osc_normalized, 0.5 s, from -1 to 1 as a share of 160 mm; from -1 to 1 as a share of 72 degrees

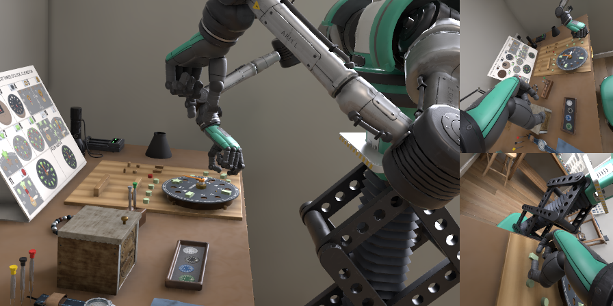R 331 -285 797, 8 16 -98, -90 43 0, 7, tips 18 31 106, 18 63 108, 6 43 74, -10 41 66, -22 39 60. L 401 230 1062, 0 0 -100, -57 82 0, 17, tips 15 -24 124, 15 -69 126, 7 -43 74, -10 -40 66, -21 -39 60. Base. Camera 386 1011 1206, -5 -97 -26, -99 3 10

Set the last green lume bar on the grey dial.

[-0.004, -0.002, -0.045, 0.001, -0.001, 0.021, 0.96, 0.000, -0.013, 0.000, 0.000, -0.017, -0.005, 0.000, 0.000, 0.000, 0.000, 0.000, 0.000, 0.000, 0.000, 0.000, 0.000, 0.000, 0.000, 0.000, 0.000, 0.000, 0.63, 0.000, 0.000, 0.000, 0.000, 0.000, 0.000, 0.000, 0.000, 0.000, 0.000, 0.000, 0.000, 0.000, 0.000, 0.000, 0.000, 0.000, 0.000]
